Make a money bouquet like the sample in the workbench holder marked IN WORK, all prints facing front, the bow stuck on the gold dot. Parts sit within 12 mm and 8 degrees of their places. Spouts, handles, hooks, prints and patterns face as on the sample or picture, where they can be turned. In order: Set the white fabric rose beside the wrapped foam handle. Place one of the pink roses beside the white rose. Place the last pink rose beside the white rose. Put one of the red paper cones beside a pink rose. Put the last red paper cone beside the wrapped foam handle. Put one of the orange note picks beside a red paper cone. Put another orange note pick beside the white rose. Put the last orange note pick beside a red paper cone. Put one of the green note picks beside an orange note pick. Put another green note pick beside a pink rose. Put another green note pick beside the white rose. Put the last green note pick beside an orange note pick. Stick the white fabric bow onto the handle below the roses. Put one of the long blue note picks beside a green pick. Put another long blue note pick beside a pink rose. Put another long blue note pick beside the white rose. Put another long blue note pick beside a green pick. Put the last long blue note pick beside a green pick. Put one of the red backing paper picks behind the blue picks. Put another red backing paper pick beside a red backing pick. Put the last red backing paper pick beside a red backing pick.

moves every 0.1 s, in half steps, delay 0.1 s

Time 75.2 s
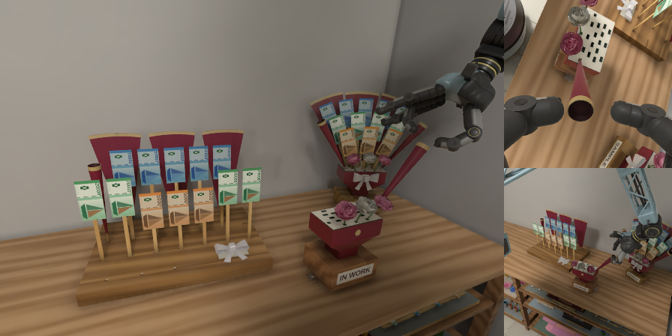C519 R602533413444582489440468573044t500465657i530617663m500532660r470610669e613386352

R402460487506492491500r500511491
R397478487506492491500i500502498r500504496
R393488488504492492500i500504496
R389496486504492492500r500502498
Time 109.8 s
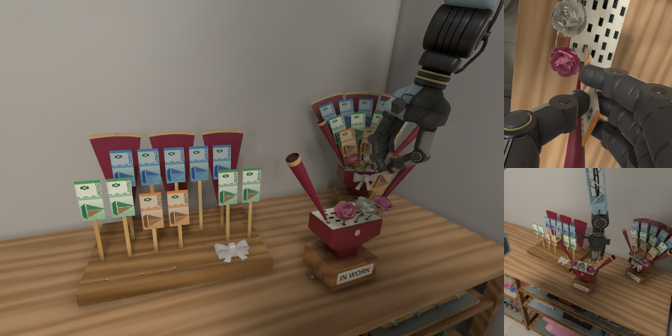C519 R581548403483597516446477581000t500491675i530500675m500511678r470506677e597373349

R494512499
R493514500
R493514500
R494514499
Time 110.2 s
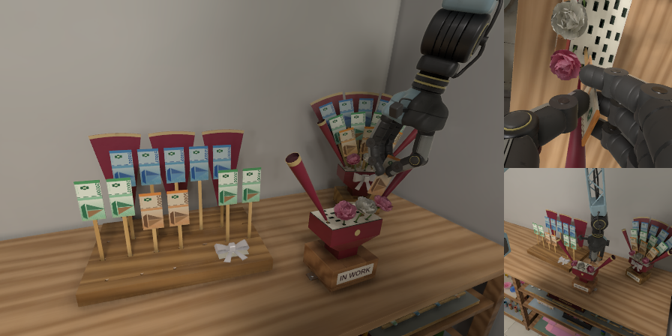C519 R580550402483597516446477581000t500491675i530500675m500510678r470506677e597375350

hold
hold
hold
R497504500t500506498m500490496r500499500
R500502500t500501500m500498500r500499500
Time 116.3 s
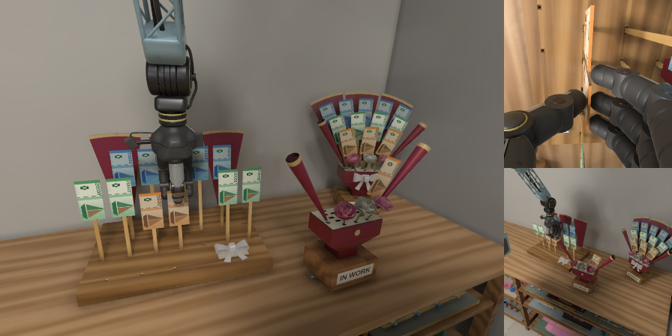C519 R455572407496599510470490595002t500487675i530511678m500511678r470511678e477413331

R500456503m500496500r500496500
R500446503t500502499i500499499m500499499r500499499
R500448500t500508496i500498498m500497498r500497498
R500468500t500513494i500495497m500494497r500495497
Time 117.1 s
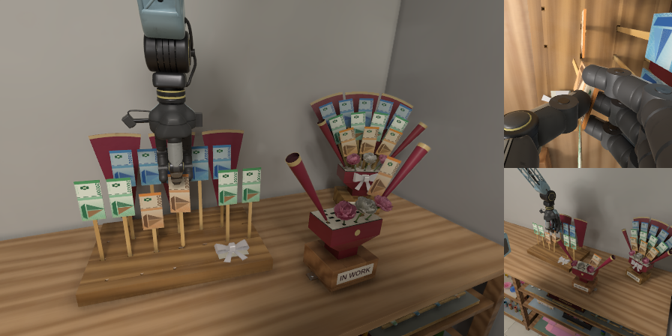C519 R455561408496599510470490595000t500491674i530503675m500512678r470505676e478404328

R516486498502498499500m500488496
R534474496503496500500r500497499
R560462491503494500500
R588460489503492500500
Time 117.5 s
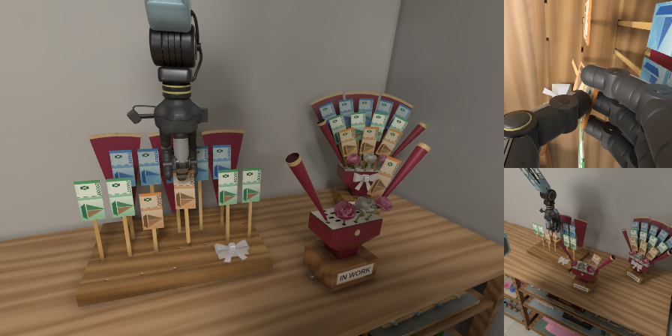C519 R460557407496599511468488594000t500491674i530501675m500512678r470505676e480400328

R599460488503492500500
R603464485503492500500
R604466487503490500500
R604466487503490500500
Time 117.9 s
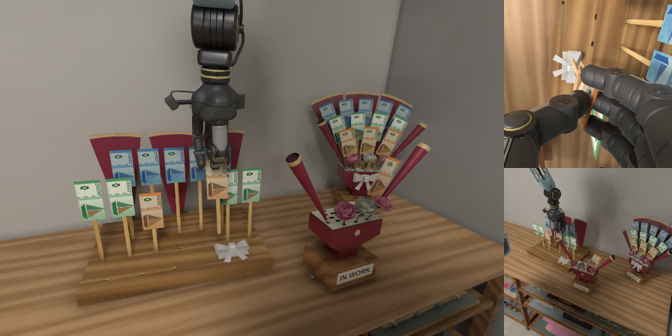C519 R482548404495599514462485591000t500491674i530501675m500511678r470505676e494384332

R604466487503492500500m500487495e587444519
R603468485503492500500e592448518
R604470484503490500500e599452518
R606470486503490500500e604456514
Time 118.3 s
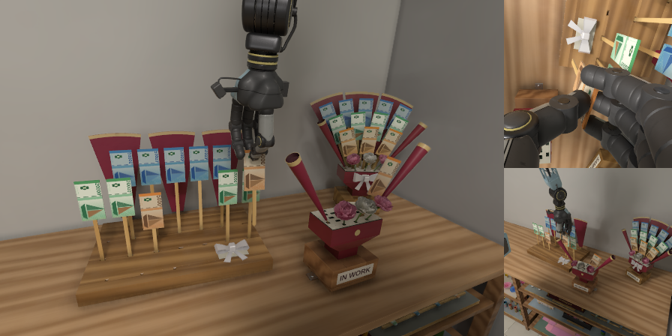C519 R504541401493598517456482588000t500491674i530501675m500511678r470505676e515372337

R604472487503492500500e599460508
R604472487504492502500e593464502
R604472487504490502500e592466498
R608474486503490500500e593468495
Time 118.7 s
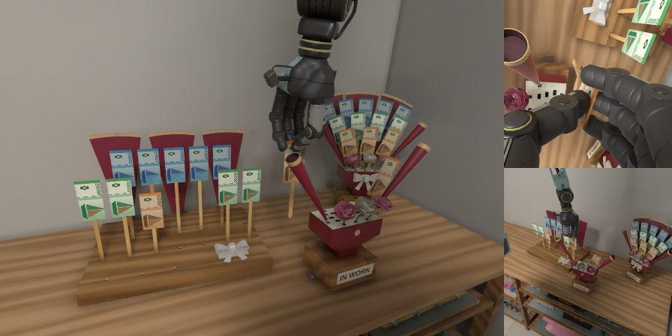C519 R527535399491598520450478584000t500492674i530501675m500512679r470505676e537362339

R608476486503490500500t500509496m500486493e596472493
R604478487503490500500e593476490
R595484488503492500500e583484489
R585492488503492500500e571490493
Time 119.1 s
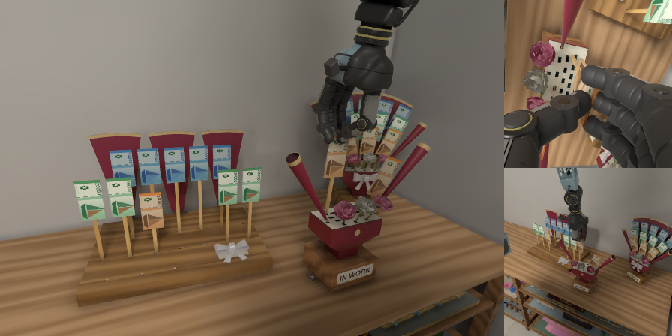C519 R551530396489597522444476580000t500492674i530501675m500512679r470505676e559356337

R563502495503494500500e567500501
R539512496501496502500e559508507
R519510499
hold
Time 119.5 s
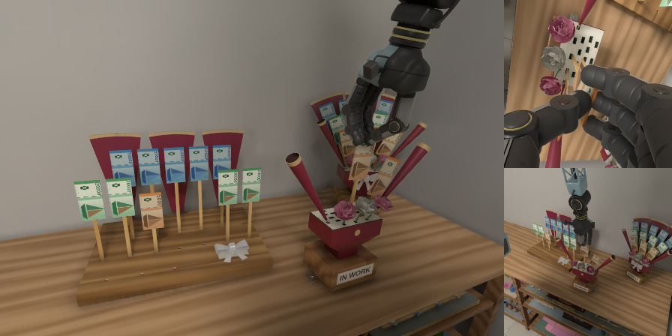C519 R563531395487597523442474577000t500492674i530501675m500512678r470505676e574355337

hold
R499500498m500485493
hold
R504502499
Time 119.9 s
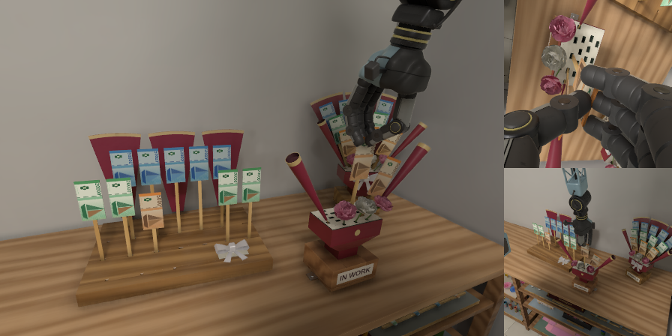C519 R563531395487597523442474577000t500492674i530501675m500512678r470505676e575356337

R504504499
R503506500
R501508502
R500510500
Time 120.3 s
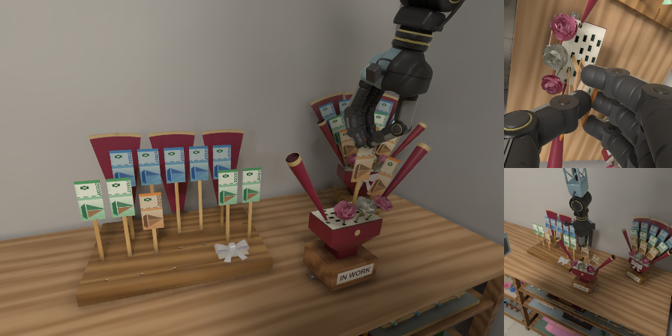C519 R563531395487597523442474577000t500492674i530501675m500512678r470505676e576356338

R499512498502498499500t500508497m500484493r500497499
R499514496
R499514496503500500500
R499514496
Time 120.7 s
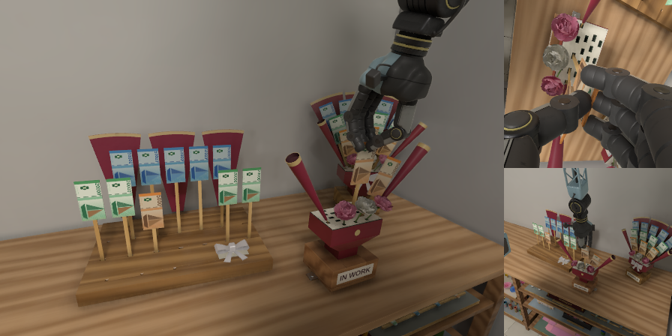C519 R563534394488596523441474576000t500492674i530501675m500512678r470505677e581358339

R500514497503500500500
R498514497503500500500
R498514497503500500500
R499514498
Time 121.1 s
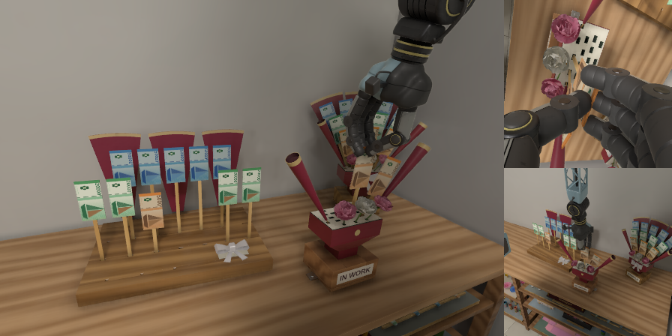C519 R563536394488596526441472576000t500492674i530501675m500512678r470505677e592361340

R497514500
R498514501t500507497m500483492
R500516503
R501516502
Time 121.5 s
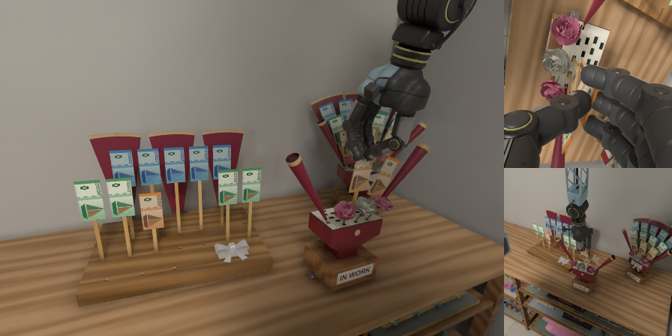C519 R563538394488596526441472576000t500492674i530501675m500512678r470505677e597364341

R498516501
R498514501
R500514500
R501514502
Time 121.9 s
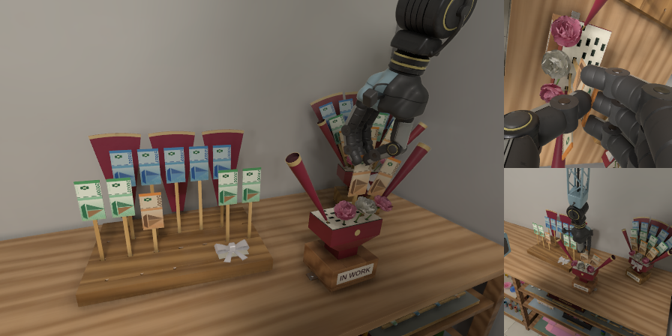C519 R563540394488596526441472576000t500492674i530501675m500512678r470505677e600367343

R500516503
R498514501
R498510501
hold
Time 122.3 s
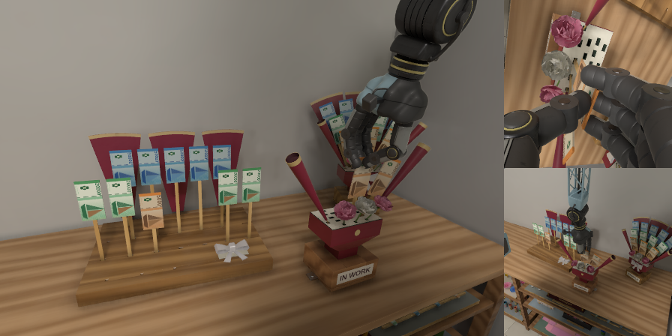C519 R563542394488596526441472576000t500492674i530501675m500512678r470506677e602369344

hold
R500504500t500503499m500491496r500498499
R502502499t500499500m500499500r500500501
Ri500501500m500501500r500501500
hold
Rt500499499i500502500m500500499r500501499
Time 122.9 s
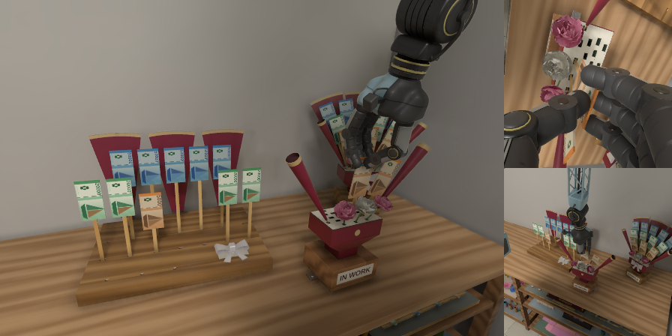C519 R563542393488596526441472576000t500491674i530501675m500513678r470506677e602369344

Rt500499500i500502500m500500499r500502500
Rt500495500i500506500m500504499r500506500
Rt500488501i500513502m500509500r500511501
Rt500486502i500516503m500510500r500512501
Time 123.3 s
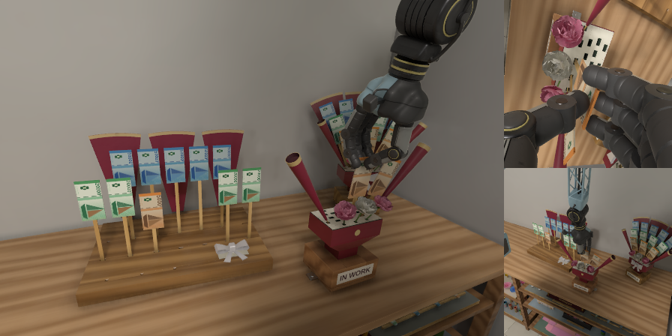C519 R563543394488596526441472576003t500489674i530504675m500515678r470509677e602369344

R500496500t500490502i500513503m500506501r500509501
R500488497m500501500
R499478496t500500501i500502500r500500501
R495458493r500499500
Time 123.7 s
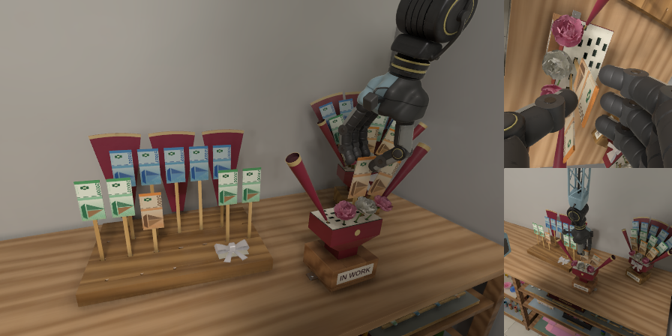C519 R563541394488596526441472576023t500477676i530520678m500523678r470521678e601368343

R490444493t500504499i500498500m500498500r500498500
R477456495499502498500t500501500i500500501m500499500r500499500e424454476
R466480500497504500500t500501500i500501501e422474494
R464492504497504500500i500500501m500498500e418486502
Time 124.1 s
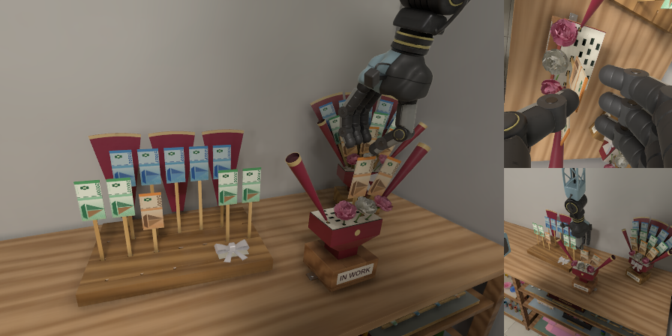C519 R562532392488596526441472576020t500478676i530519678m500522678r470519678e590358337

R464494504497504500500i500499500e412488501
R460492499497504500500i500499500e409488496
R454494501497504500500e406492496
R442498505497504500500e394498497
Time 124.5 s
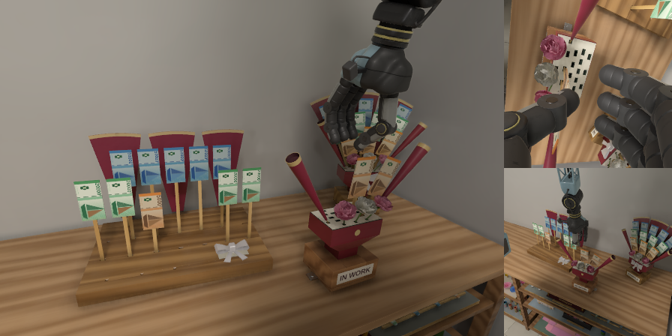C519 R553530392489596524444474578018t500479676i530520679m500520678r470519678e574355337

R433504506496504498500e394504497
R434508503498506497500e404508497
R435510505498506497500e407512498
R429514504496506498500
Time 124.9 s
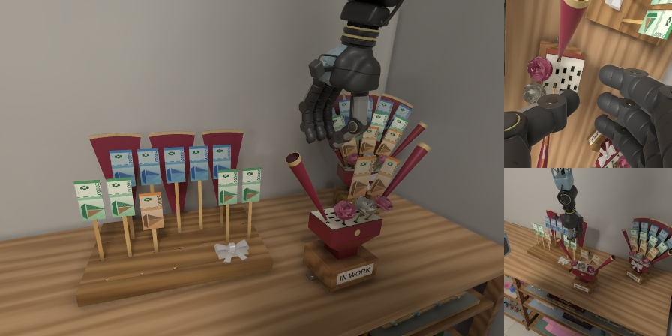C519 R540531394490597523446476581018t500479676i530519678m500520678r470519678e552356336

R419518507494506499500e405522494
R409520506496508501500e407528493
R407522508497508500500e405532492
R401526507496508498500e408536492
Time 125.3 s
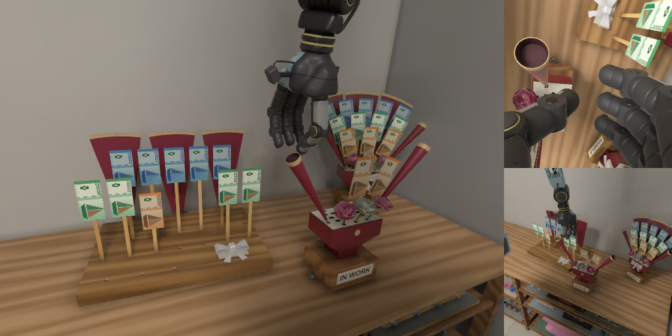C519 R522534395492598519451479584018t500479676i530519678m500520678r470519678e531361335

R398528509496508498500e409540489
R400530508494508499500
R401530507494508499500
R400528508497508500500
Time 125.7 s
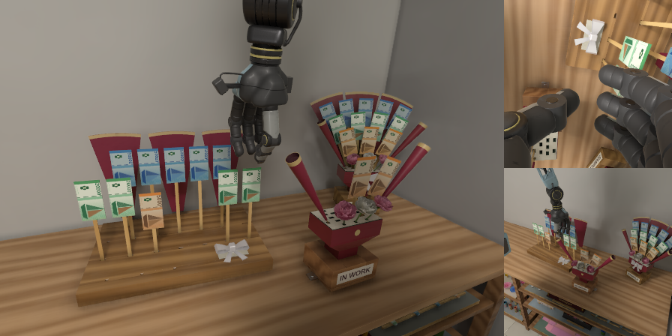C519 R500541396494599516455483588018t500479676i530519678m500520678r470519678e510370332

R401530509497508500500
R401530509496506501500
R401530509496506501500
R401532509497508500500
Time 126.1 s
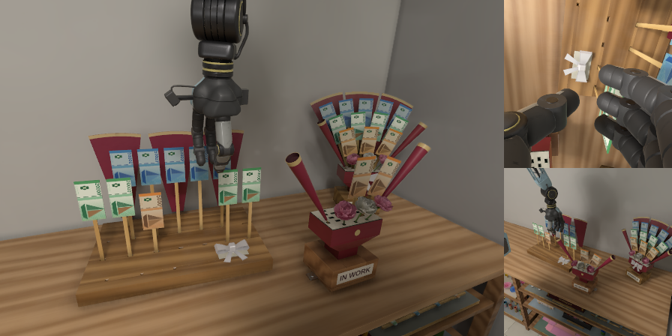C519 R478547398495599513460487591018t500479676i530519678m500520678r470519678e491382327

R403534508496508498500t500499500e427570471
R401534507497508500500e435572475
R407534508496506501500e450568482
R418532509496506501500
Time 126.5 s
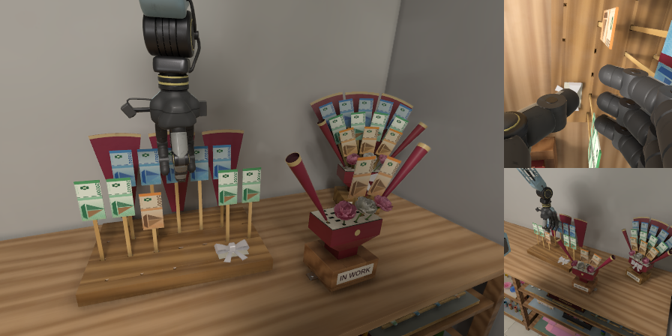C519 R456555400497600509466490594018t500478676i530519678m500520678r470519678e475397321

R434528508498506501500
R455524505
R475516503500502500500
R491508501
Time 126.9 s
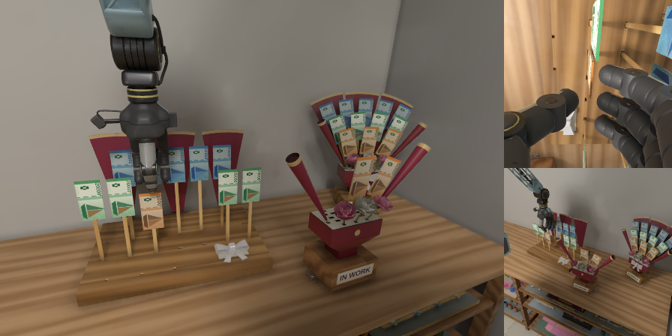C519 R441561401498600507469493595019t500478676i530519678m500520678r470519678e468409319

hold
hold
hold
hold
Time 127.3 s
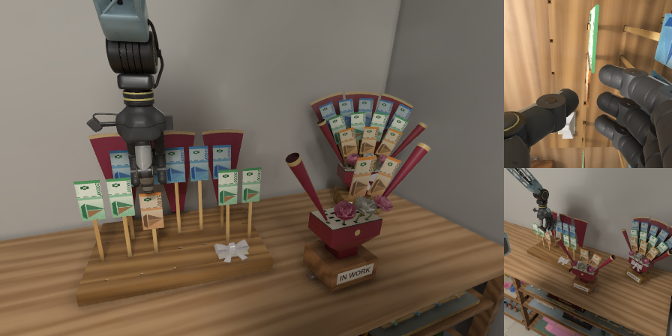C519 R440562401498600507470493595019t500478676i530519678m500520678r470519678e467411319

R501514502
R500528503
R501536504
R498536504t500502500i500497500m500499501r500498500
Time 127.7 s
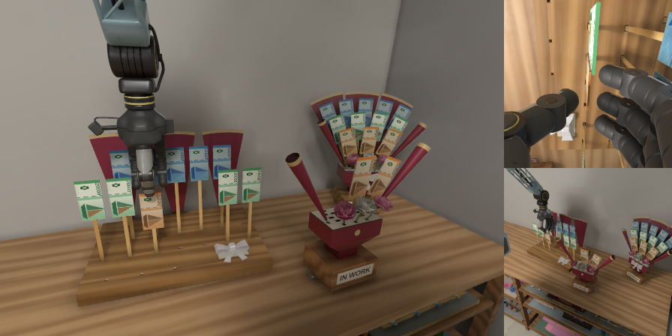C519 R440565401498600507470493595019t500478676i530519678m500520678r470519678e467414320

R498532504t500505500i500494500m500496501r500495500
R500526503t500505500m500495500r500494500
R498514501t500505500i500494500m500494500r500494500
Rt500505500i500494500m500494500r500494500
